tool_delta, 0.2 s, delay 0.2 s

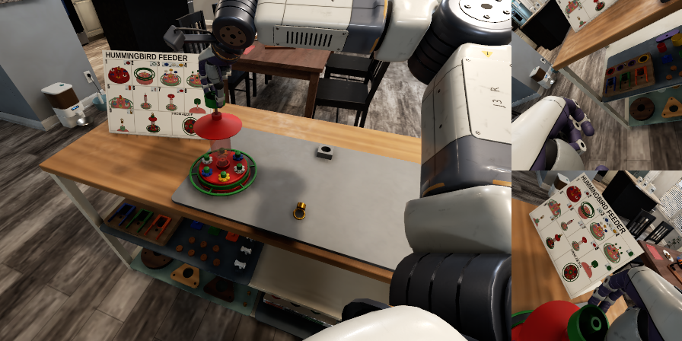R -101 266 546, -5 99 10, -47 -11 88, 44, tips 15 14 124, 24 73 126, 6 74 126, -11 42 56, -22 41 51. L -503 471 69, -1 100 9, 14 9 -99, 23, tips 17 -20 106, 16 -73 108, 6 -44 74, -10 -40 66, -21 -39 59. Base. Head -33 44. Camera 547, 0 69 72, 100 0 0

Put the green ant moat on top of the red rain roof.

R501498516500500500485t501516498i499493499m500491498r500500500l501500501 L500500500500500500501t500500500i500500500m500500500l500500500 B500500500
